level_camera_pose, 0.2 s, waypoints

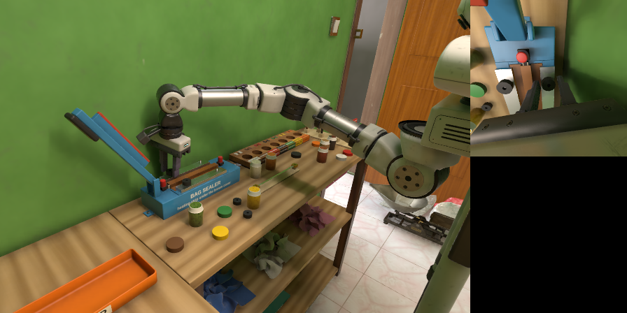R -180 409 769, -8 99 10, -86 -12 50, 34. Base. Camera 495, 2 42 91, 100 -4 0
R455602442492599510414488550034 B500500500

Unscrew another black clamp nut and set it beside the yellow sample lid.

R455602442491599510432487572021
